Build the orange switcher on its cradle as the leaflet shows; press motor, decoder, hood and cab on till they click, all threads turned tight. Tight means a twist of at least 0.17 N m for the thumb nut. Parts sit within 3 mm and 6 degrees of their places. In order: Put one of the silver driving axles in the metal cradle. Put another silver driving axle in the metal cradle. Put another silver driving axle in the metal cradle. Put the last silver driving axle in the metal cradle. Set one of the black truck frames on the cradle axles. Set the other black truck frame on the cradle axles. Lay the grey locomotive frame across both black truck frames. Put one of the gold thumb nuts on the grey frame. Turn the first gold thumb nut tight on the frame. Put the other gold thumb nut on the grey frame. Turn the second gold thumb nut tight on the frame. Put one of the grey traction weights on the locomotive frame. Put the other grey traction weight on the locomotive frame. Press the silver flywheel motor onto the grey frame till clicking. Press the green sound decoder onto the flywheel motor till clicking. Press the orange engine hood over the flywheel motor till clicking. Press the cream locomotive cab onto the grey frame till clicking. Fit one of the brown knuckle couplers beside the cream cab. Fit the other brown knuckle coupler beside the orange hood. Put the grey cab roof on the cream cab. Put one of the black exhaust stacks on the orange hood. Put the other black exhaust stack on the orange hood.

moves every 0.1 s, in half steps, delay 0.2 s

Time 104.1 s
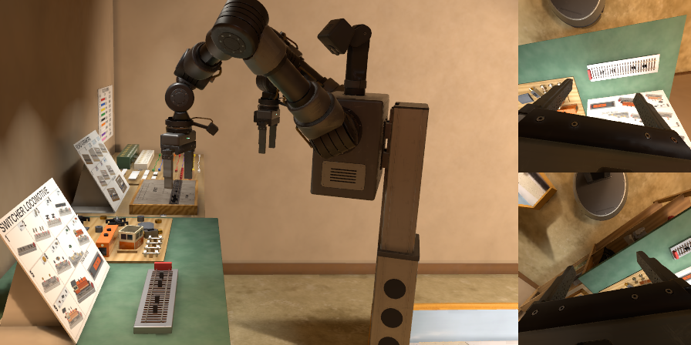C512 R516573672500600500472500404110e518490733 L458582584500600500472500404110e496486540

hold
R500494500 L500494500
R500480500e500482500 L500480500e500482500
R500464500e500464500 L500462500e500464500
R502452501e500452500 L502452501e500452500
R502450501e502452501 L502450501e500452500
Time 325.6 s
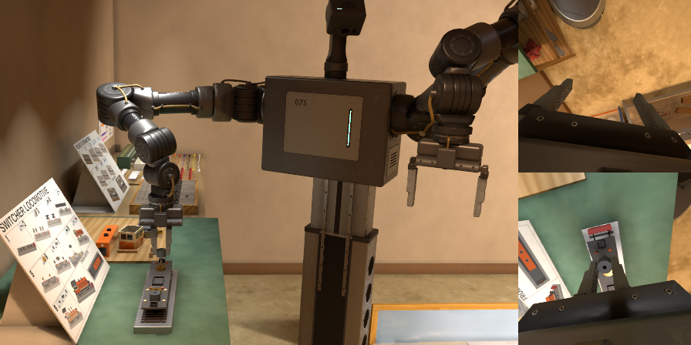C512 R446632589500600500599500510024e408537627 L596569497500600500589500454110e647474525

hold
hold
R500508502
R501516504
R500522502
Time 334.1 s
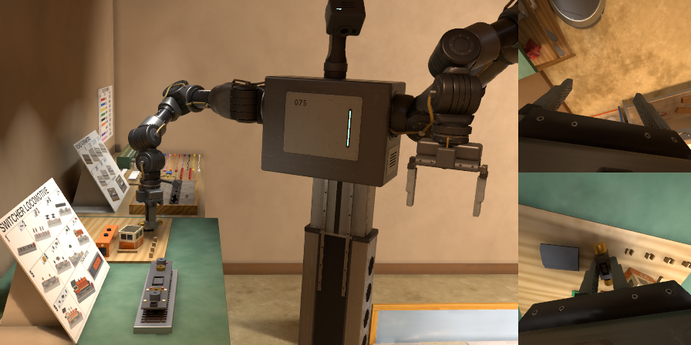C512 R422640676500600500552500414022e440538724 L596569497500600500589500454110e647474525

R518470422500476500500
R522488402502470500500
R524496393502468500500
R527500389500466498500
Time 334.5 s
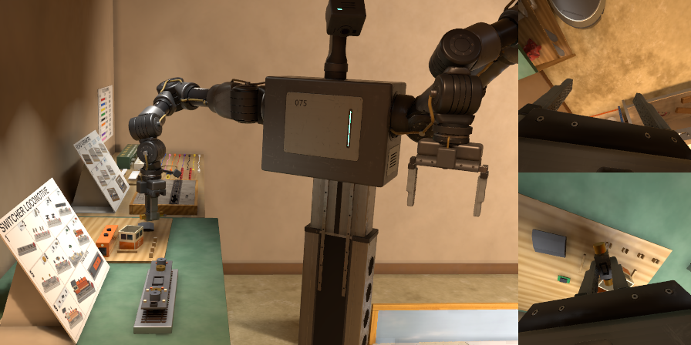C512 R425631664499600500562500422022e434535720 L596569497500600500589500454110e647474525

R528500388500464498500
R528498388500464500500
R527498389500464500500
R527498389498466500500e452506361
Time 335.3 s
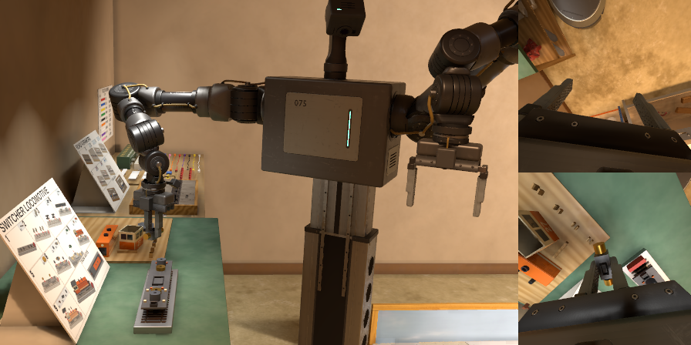C512 R436631619500600500592500460022e406539669 L596569497500600500589500454110e647474526

R527498391500466500500
R529498390500466500500e514486371
R528498388498468500500e521474375
R527498389498472500500
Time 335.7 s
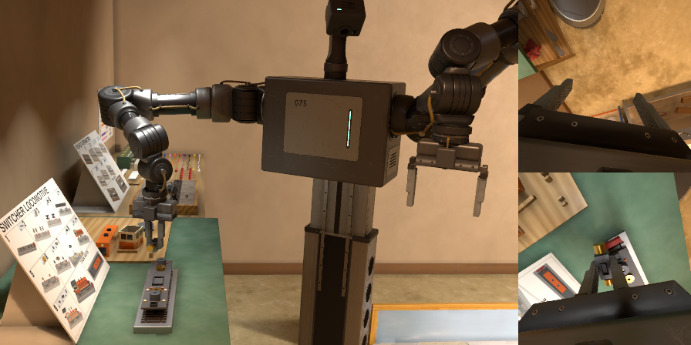C512 R441631597500600501599500484022e405540642 L596569497500600500589500454110e647474526

R524498395498476500500
R523502406500480500500
R520506419500484500500
R514512441500490500500
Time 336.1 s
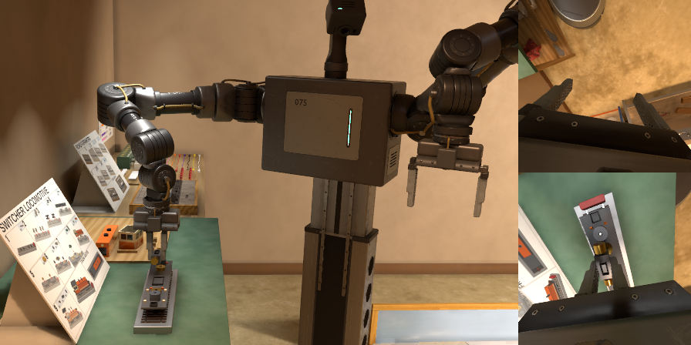C512 R446631575500600500600500503022e410537619 L596569497500600500589500454110e647474525

R509514461498494500500
R505514480
R502512493
R500508500
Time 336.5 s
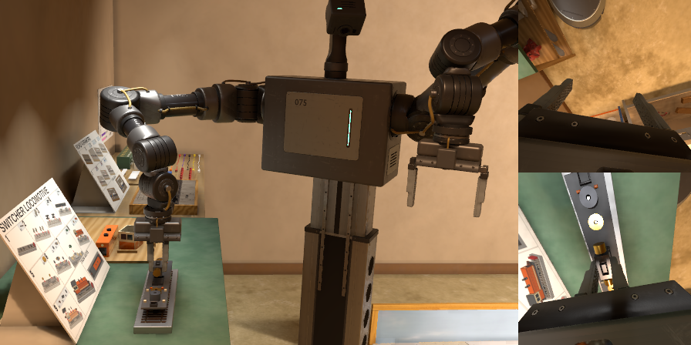C512 R449634563500600500600500510022e416539606 L596569497500600500589500454110e647474525

hold
R500500500
R500500500
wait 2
R500506502500498500500
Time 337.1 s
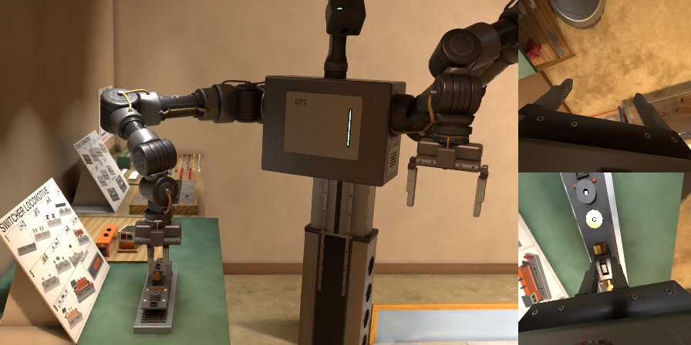C512 R449636563500600500600500509022e416540606 L596569497500600500589500454110e647474525

R502510501
R502512500
R500510498
R500508500
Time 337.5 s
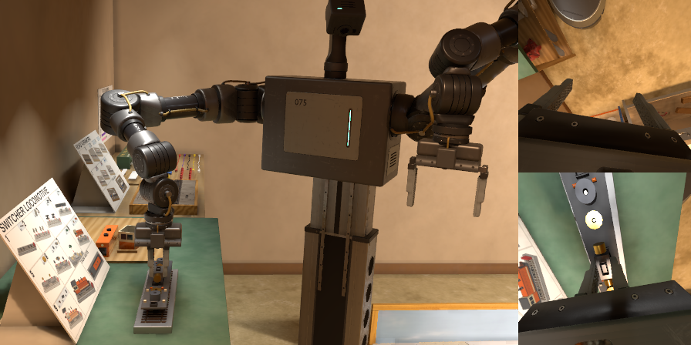C512 R449637563500600500599500510022e416541606 L596569497500600500589500454110e647474525

hold
hold
hold
hold
R500506500
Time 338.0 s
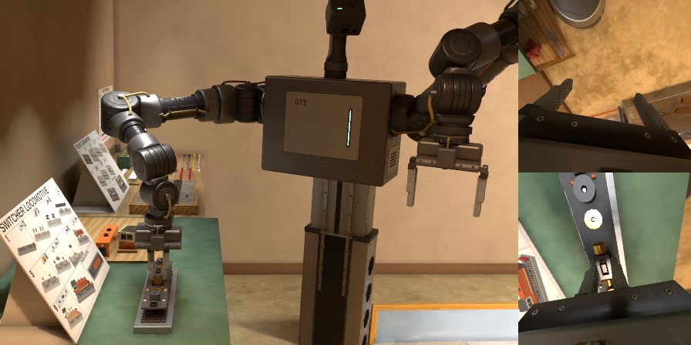C512 R449638563500600500599500510022e416542606 L596569497500600500589500454110e647474525

R500512500
R500516500e503506495
R500522500e503506495
R500524500
R500524502
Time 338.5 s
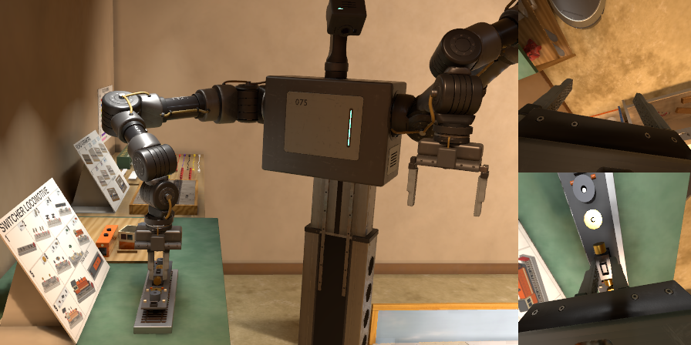C512 R449639563499600500599501510022e416542605 L597569497500600500589500454110e647474525

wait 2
R500518502
R500514502
R500506502
R500500502
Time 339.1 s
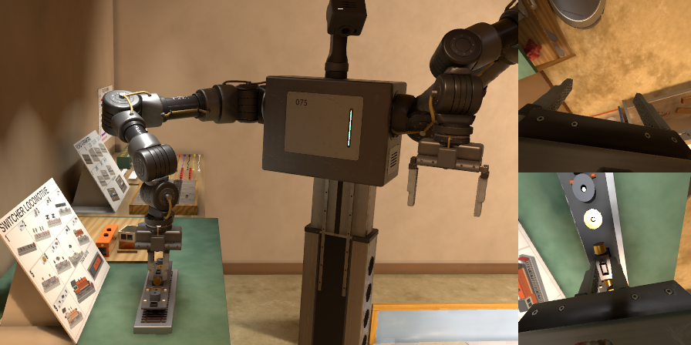C512 R449639563499600500599501510022e416541605 L597569497500600500589500454110e647474525

R500498502
R500494502
hold
hold
